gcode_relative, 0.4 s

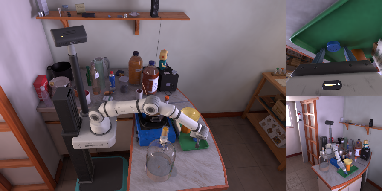R 775 -98 931, 15 47 -87, -95 32 1, 62. Base. Camera 275 -935 2037, 8 77 -63, 100 -7 4

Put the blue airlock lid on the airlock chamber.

G91 G1 X0.1 Y0.1 Z0.0 A-0.2 B-0.4 C0.0 S20.7
